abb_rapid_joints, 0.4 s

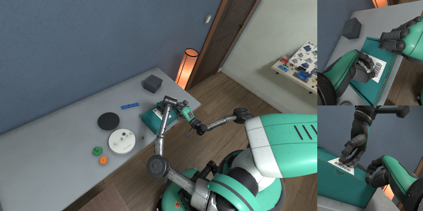R joints 54 45 -78 123 -39 -77 92, 547 -88 88, 82 -2 -57, 57 -4 82, 11, tips 15 35 124, 24 61 125, 6 61 125, -10 40 66, -22 39 59. L joints 78 19 -60 83 59 -86 19, 568 4 88, -18 11 -98, -80 56 21, 15, tips 15 -33 124, 25 -64 126, 6 -61 125, -10 -41 66, -22 -39 60. Torso joints 220. Base. Camera 247 514 904, 38 -50 -78, -66 -73 15
T_ROB_R: MoveAbsJ [54.1,44.8,-77.6,123.3,-39.3,-77.2,91.8], vmax, fine, tool0;
T_ROB_R: g_MoveTo 11.1;
T_ROB_R: Set_thumb [15.2,34.7,123.6];
T_ROB_R: Set_index [23.9,60.7,125.0];
T_ROB_R: Set_middle [6.2,60.8,124.9];
T_ROB_R: Set_ring [-10.0,40.2,65.9];
T_ROB_R: Set_little [-21.5,39.4,59.4];
T_ROB_L: MoveAbsJ [78.3,19.2,-59.7,83.4,58.7,-85.9,19.3], vmax, fine, tool0;
T_ROB_L: g_MoveTo 15.0;
T_ROB_L: Set_thumb [15.1,-32.6,124.2];
T_ROB_L: Set_index [24.6,-64.1,126.3];
T_ROB_L: Set_middle [6.5,-61.2,125.1];
T_ROB_L: Set_ring [-9.9,-40.6,65.9];
T_ROB_L: Set_little [-21.7,-39.4,59.6];
Set_torso [220.4];
Set_base [0.0,0.0,0.0];

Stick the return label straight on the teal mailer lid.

T_ROB_R: MoveAbsJ [54.1,44.7,-77.7,123.0,-39.4,-77.0,92.0], vmax, fine, tool0;
T_ROB_R: g_MoveTo 18.4;
T_ROB_R: Set_thumb [14.3,27.1,125.5];
T_ROB_R: Set_index [24.0,60.8,125.0];
T_ROB_R: Set_middle [6.2,60.9,124.9];
T_ROB_R: Set_ring [-10.1,40.2,65.3];
T_ROB_R: Set_little [-20.9,39.5,58.9];
T_ROB_L: MoveAbsJ [75.6,24.4,-58.6,92.4,59.5,-88.1,22.1], vmax, fine, tool0;
T_ROB_L: g_MoveTo 14.7;
T_ROB_L: Set_thumb [15.0,-33.0,123.8];
T_ROB_L: Set_index [24.4,-62.5,125.4];
T_ROB_L: Set_middle [6.7,-60.9,125.4];
T_ROB_L: Set_ring [-9.9,-40.6,66.0];
T_ROB_L: Set_little [-21.6,-39.5,59.6];
Set_base [-0.2,0.0,0.0];
